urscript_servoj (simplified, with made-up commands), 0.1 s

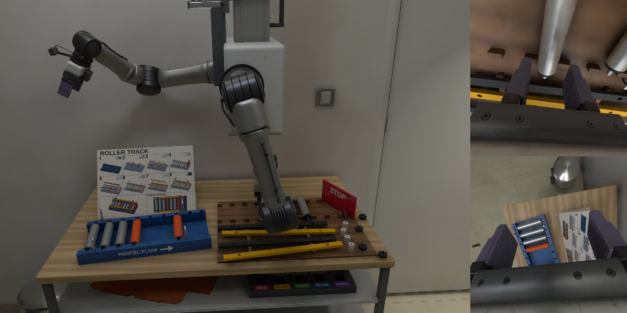R joints 77 18 -52 90 48 -107 52, 635 -90 540, 50 0 -87, 0 -100 0, 94. L joints -15 13 -91 113 -16 -100 -1, -57 -37 73, 0 0 -100, -100 0 0, 43. Torso joints 520. Base. Camera 95 1270 810, -2 -93 -37, -100 4 -3
right: servoj([1.3499, 0.3076, -0.9039, 1.5693, 0.8313, -1.8689, 0.9035])
right: rq_move(0)
left: servoj([-0.2630, 0.2284, -1.5930, 1.9739, -0.2760, -1.7453, -0.0244])
left: rq_move(137)
set_torso([0.520])
set_base([0.000, 0.000, 0.0000])

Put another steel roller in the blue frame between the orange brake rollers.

left: servoj([-0.2621, 0.2209, -1.5908, 1.9640, -0.2723, -1.7425, -0.0257])
